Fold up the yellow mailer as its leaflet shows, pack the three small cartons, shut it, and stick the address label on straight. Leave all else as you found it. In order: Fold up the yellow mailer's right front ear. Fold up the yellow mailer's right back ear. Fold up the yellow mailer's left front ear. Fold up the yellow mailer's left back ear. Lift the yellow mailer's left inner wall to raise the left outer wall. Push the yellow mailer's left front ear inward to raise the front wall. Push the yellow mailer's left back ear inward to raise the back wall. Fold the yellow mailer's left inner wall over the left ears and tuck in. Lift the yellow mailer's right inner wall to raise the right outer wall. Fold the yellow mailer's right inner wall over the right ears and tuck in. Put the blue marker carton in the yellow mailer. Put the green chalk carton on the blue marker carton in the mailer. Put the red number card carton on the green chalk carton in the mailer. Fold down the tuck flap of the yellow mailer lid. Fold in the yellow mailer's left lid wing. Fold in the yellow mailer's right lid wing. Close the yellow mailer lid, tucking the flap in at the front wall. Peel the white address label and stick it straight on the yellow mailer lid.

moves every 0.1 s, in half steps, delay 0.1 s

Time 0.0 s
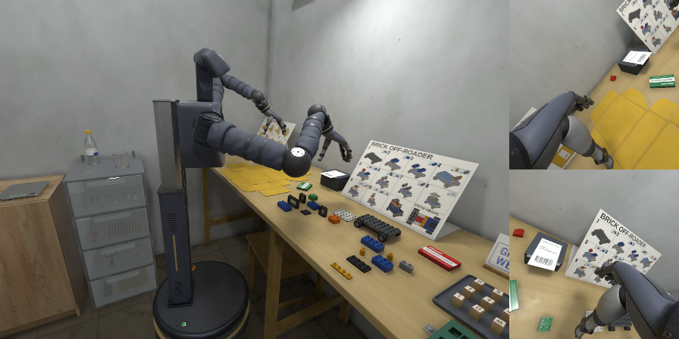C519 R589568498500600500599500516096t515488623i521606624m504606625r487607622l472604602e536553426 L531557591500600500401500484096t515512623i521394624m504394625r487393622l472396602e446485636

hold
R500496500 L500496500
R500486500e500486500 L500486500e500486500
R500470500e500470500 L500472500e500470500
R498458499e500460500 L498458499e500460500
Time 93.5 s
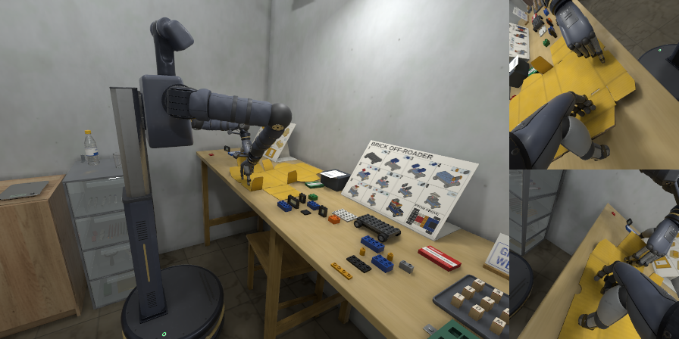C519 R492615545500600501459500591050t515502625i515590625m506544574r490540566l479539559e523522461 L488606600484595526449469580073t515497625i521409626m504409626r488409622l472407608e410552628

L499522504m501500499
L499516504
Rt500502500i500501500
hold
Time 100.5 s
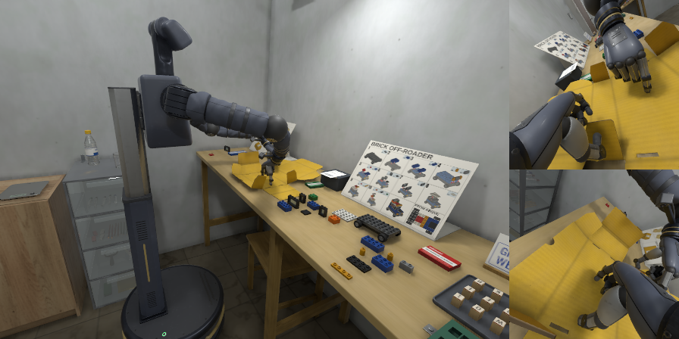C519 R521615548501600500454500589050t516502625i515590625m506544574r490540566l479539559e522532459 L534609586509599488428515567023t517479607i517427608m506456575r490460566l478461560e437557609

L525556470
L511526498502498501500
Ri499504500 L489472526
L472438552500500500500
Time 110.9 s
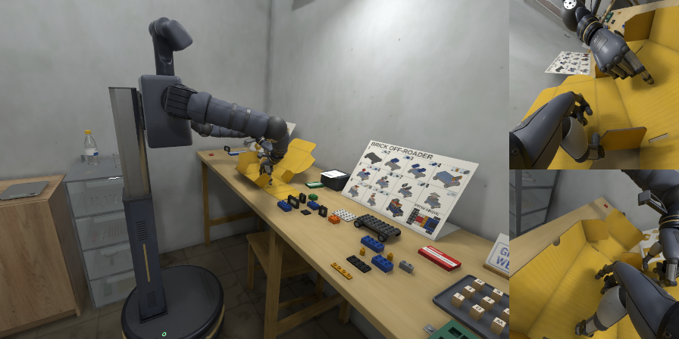C519 R519615552500600502454499589063t516491623i514595625m506544574r490540566l479539559e521533462 L532602590539592502442523578022t514478606i517427608m506456574r490460566l478461560e426560616

Rt500510501i501493501 L450508466511516493500t504501500
Rt500511501i502491501 L451518469511516493500
Rt499512501i501489502 L455528472511516493500t505501500
R499532491t499514501i501487502 L467532480508512496500
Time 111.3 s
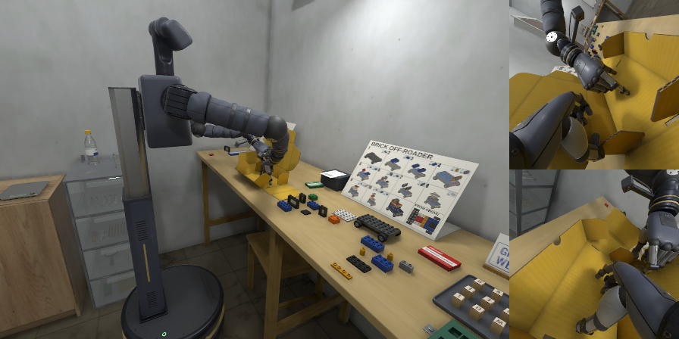C519 R520615551501600501454500589061t516494624i515597624m506544574r490540566l479539559e521533462 L521602583545589506454518587022t515479606i517427608m506456574r490460566l478461560e416561620

R499520491t499515501i501486502 L486532491
R501498492t500516501i502484502 L500530500t506501501
R503468492t501515500i503485501e507472485
R506434489496500499500t501504500 Lt508502502
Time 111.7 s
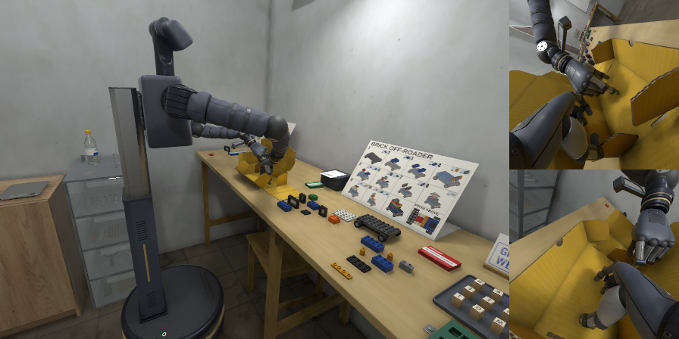C519 R519614550500600500454500589042t515507625i515585626m506544574r490540566l479539559e522532461 L518603581547588507457516589021t513478605i517427608m506456574r490460566l478461560e412562620

R511408480493500496500t500495500i499505500 L502528501496500501500t509502503
R508410465491502495500t500493500i499509499
R503424448491502497500t500494500i499508499e503430453 Lt510503503
R494448430490500499500t500497500
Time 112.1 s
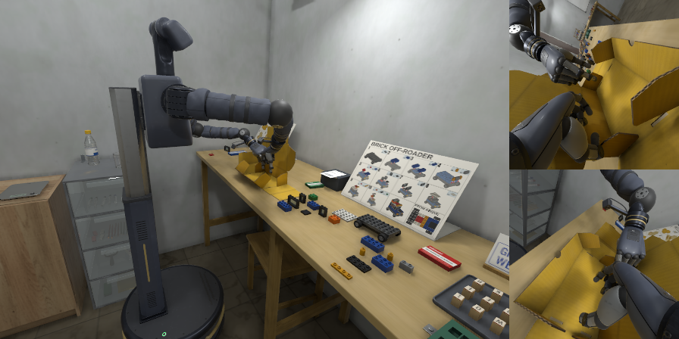C519 R520596544504600496455506589046t515505624i516588626m506544574r490540566l479539559e524519455 L518603581547588507457515589021t514478605i517427608m506456574r490460566l478461560e412562621

R485468415492500497500 Lt511503503
R478482404492500497500
R477484399492500497500 Lt511503503
R482490422e478480429
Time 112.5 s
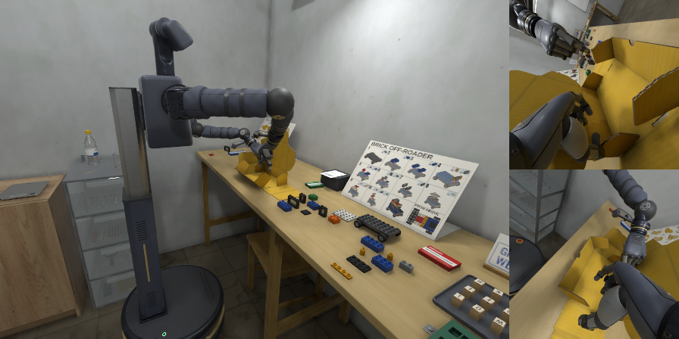C519 R516588524506599490455511589049t515503624i516590625m506544574r490540566l479539559e522509439 L518603581547588508457515589022t515478606i517427608m506456574r490460566l478461560e412562621

R493498464496500501500e489490469 Lt511503502
Re499498497
Lt512502502
R503502505
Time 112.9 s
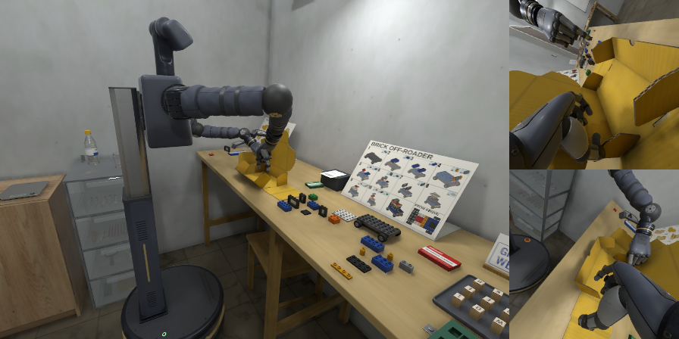C519 R514587516507599488455513589049t515503624i516590625m506544574r490540566l479539559e519507429 L518603581547588508457515589022t516479606i517427608m506456574r490460566l478461560e412562620

hold
Rt504503501i500504500m500500501
Rt531520500i502512498m499499515r500499505l500500501
Rt553545487i505534488m497529546r498509535l500499513
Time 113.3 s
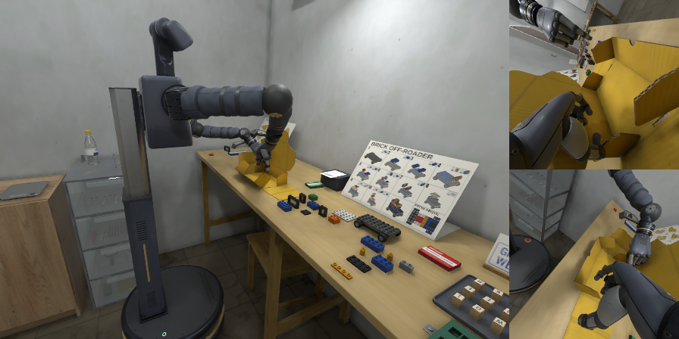C519 R514587516506599488455514588049t518504625i516593625m506544575r490540566l479539559e519507430 L519603581547588508457515589022t516479607i517427608m506456574r490460566l478461560e412562621

Rt550568468i508543478m497581544r494551554l492520540
Rt518576454i509536477m499602513r493595531l481563538
Rt489560460m501576485r495589500l480577514 Lt512502501
Ri503508491l486559488
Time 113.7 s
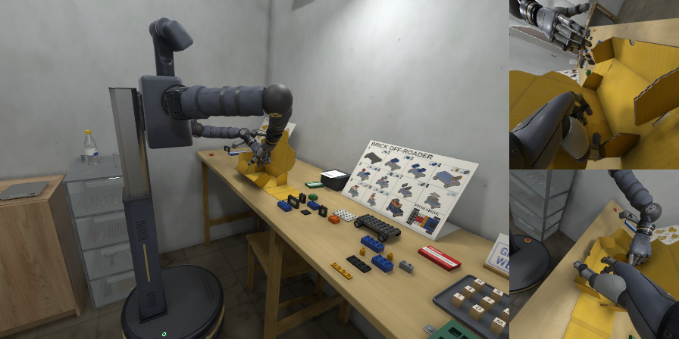C519 R514587516506599488455514588038t574582588i525638603m504632619r484610620l466578606e519507430 L519603581547588508457515589022t516479607i517427608m506456574r490460566l478461560e412562621

Rt490511492i501501499m500507494l496520489
Rt497502499i499484510m500492506r500499500l499506495
Rt503497503i498459515m500468513r501480510l501494504
Rt504495504i497449506m501449507r503458510l506476508
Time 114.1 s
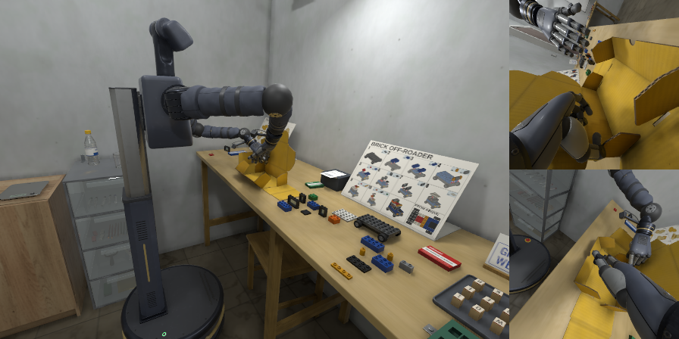C519 R514587516506599488455514588020t559602574i526632606m504642612r483636605l458616591e519507430 L519603581547588508457515589022t516479606i517427608m506456574r490460566l478461560e412562621

Rt503495505i498459495m501450496r503451500l508461503
Rt503496502i499480494m500471493r502462492l508462495
Ri500492497
Rt502499501i500497498m500496498
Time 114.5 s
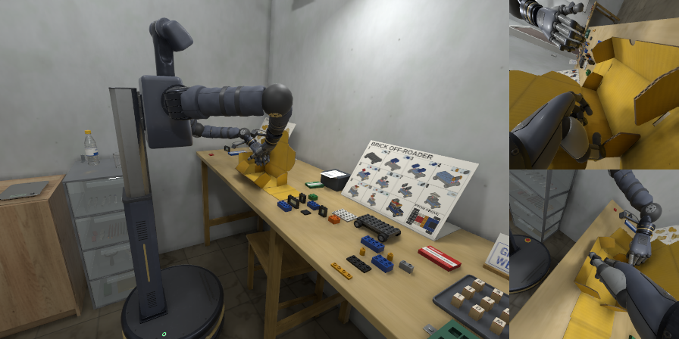C519 R514587516506599488455514588000t563597579i523583607m505587613r487581608l467573594e519507430 L519603581547588508457515589022t516479606i517427608m506456574r490460566l478461560e412562621

Rt501499501l501497499
R496506488498500499500
R483514463494498498500 Lt512503502
R474530453494498498500
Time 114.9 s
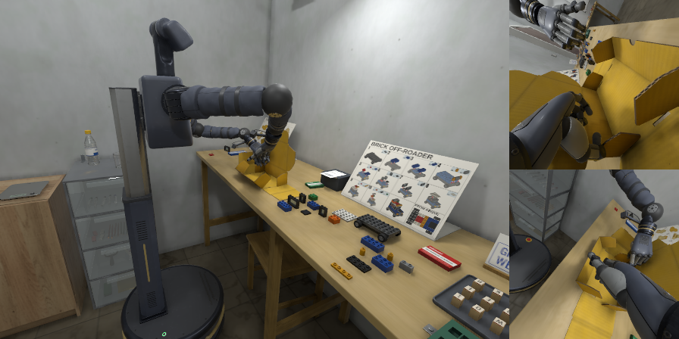C519 R513588514507599487455515588000t564596580i523580605m505584611r487578606l469568591e518507429 L519603581547588508457515589022t517479606i517427608m506456574r490460566l478461560e412562621

R470548463
R470558477e498516493
R470556483
R489540496
